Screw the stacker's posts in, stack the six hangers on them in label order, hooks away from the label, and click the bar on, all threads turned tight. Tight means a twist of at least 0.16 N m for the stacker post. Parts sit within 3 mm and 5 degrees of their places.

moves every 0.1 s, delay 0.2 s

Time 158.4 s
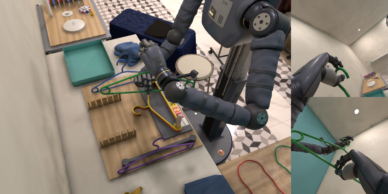C551 R501697421512489401499401511003t515539625i525556626m506557625r490542556l478541551e539701521 L499649429455544578523590463023t515471624i524434626m506434625r490459560l478460555e596678375

Lm501500500r500500502l500500502
Lr500500502
Lr500500502l500500501
L501499499r500499501l500500501
L504496494r500499501l500500501
L507493488
L511490482
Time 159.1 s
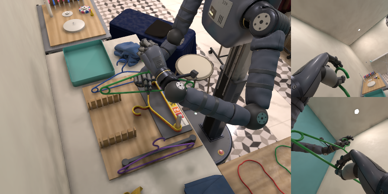C551 R501697421512489401499401511003t515539625i525556626m506557625r490542556l478541551e539701521 L499649429455544578523590463026t515474624i524433626m507433625r490461565l479461559e597678375

R499499501501500500500 L513488478
R494493505505500500500 L514486476
R489488511509500501500 L513487477e512489490
R484484516514500502500t503519493i497488495r500501499 L511489482e510491492
R483484518518501502500 L509491487e505497498
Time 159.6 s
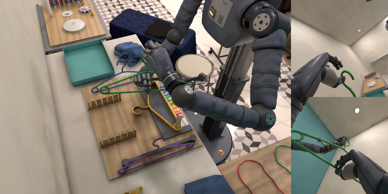C551 R501697422512490401499400510003t515539625i525556626m506557625r490542556l478541551e539701524 L504644420454544578523590463026t515474624i524433626m507433625r490460566l478461559e601675371

R485488516521501502500 L505495493
R488495512522501502500e481491535
R491499507522501502500e477488530
R492501504522501502500 L500500499
R493503504523500502500
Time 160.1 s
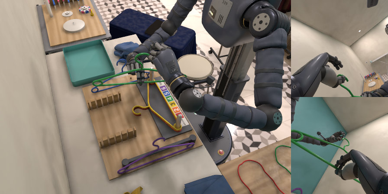C551 R493691430511526404503403475002t515538625i524555626m506557625r490543556l478541551e530700544 L508640413454544578523590463026t515474624i524433626m507433625r490460566l478461559e605673370

R493503505522500502500
R494503505522501502500
R494503505522501502500
R494502504522501502500e453439510
R494503504523501501500
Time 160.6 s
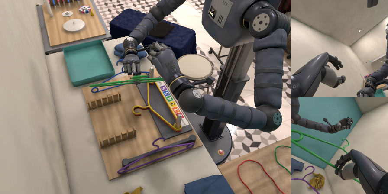C551 R489694432509559420506419441002t515538625i524555626m506557625r490543556l478541551e511684557 L508640412455544578523590463026t515474624i524433626m507433625r490460566l478461559e604673370

R495504504523501501500
R498504504522502501500 L500501501t500496500i500504500m500503500
R502503505519505501500 L498503506499500500500t500495499i500504499m500502499
R507502506516507500500e486451487 L496507511497500499500t500497500m500503500
R512501507514508499500e495481493 L494510515496501499500t500495499i500503499m500503499
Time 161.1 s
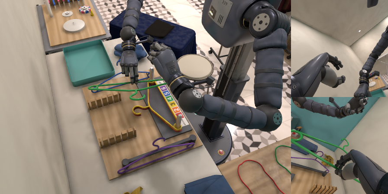C551 R486697436504588453507453412002t515538625i524555626m506557625r490543556l478541551e490651556 L508640413455544578523590463025t515473625i524433626m507433625r490460566l478461559e604673370

R518501507512511499500e502511500 L490514522494501498500t500501500i500499500m500499500
R522500508510515499500e506527503 L486519530492501498500t500501500m500500501
R528500509508519499500e507530501 L484523536491501497500i500499501m500500501
R534499510505521499500 L483526539490501497500
R536501511502522500500 L482527541489501497500
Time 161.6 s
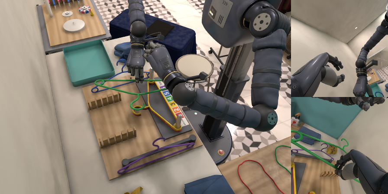C551 R493698440499597476491476403002t515538625i524555626m506557625r490543556l478541551e487644554 L504647422457552574525586455019t515470624i523436625m507435625r490460566l478461559e600674370

R535506512501523501500 L482528541488501497500
R533512514501523501500 L481528542488501497500
R530518516500523501500 L481529542489501497500e470497509
R526526518498522502500 L481529543489501497500e468496511
R523532520497522504500e524538493 L481529542489501496500e467496514
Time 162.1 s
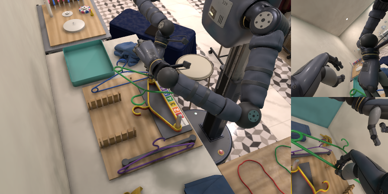C551 R511701447491598483453481414002t515538625i524555626m506557625r490543556l478541551e493661550 L494662443462568563529573438019t515470624i523436626m507436626r490460566l478461559e587674374

R522535521497522504500e528538494 L481528543489501496500
R521536521497522504500e531537495 L481528543489501497500
R520536520497521504500t504519493e532535496 L481529542489501497500
R518534519497520505500e532531497 L481529541489501497500
R515528516498517504500e528524498 L482531540489501497500
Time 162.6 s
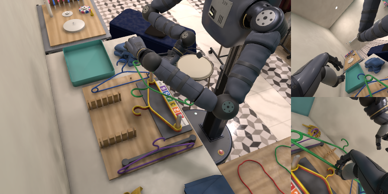C551 R522715456480597483426474438002t515538625i524555626m506557625r490543556l478541551e506681547 L485677463468580550531559425019t515470624i523436626m507436625r490460566l478461559e569672382

R512521512498512503500e521517498 L482533540490501498500
R506512507499507502500 L483535538491501498500
R502505503 L484537536492501498500
L485538533493501498500
L487538530494501498500
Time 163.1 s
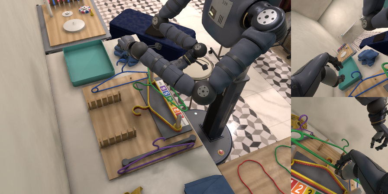C551 R529730465469594487413466464002t516538625i524556626m506556625r490543556l478541551e519693546 L474696486475591533532540414019t515470624i523436626m507436625r490460566l478461559e552672399

L490531524496500499500
L493522518497500500500
L496512510
L498504503
hold
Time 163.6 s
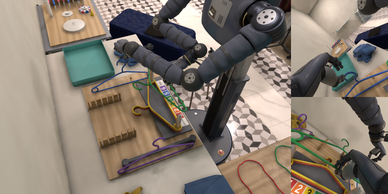C551 R529730465469594487413466464002t516538625i524556626m506556625r490543556l478541551e519693546 L468713500478594525532531410019t515470624i523436626m507436625r490460566l478461559e545674416

hold
hold
hold
hold
hold
hold
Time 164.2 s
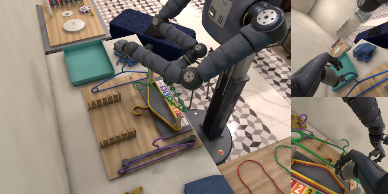C551 R529730465469594487413467464002t516538625i524556626m506556625r490543556l478541551e519693546 L467714501478594524531531410019t515470624i523436626m507436625r490460566l478461559e545674418

R499505499503502495500 L498507501
R498511498505503491500 L496515504e497498507
R498514498505503491500 L496518506e495495507
R498514499504502492500 L496517505499500500500e495495507
R499513500504501493500 L497516504e496498508
R499513500503500494500 L497513503t500496501i500506500m500505500e497499508
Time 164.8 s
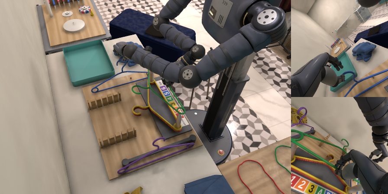C551 R529734465478597493409477466003t516538625i524556626m506557625r490543556l478541551e520693546 L466719502478594524531531410019t515470624i523436626m507436625r490460566l478461559e544673420

R500514499502500496500 L498507502e498498504
R500516500 Lt500495500i500506500m500506500e498496500
R500518500 Lt500496499i500503499m500502499
R500521500 Lt501491497i499505498m499504498r500500499l501499499e497495497
R500528500500500498500 L500500500498499499500t500497499i500503499m500502499r500500501l501500500
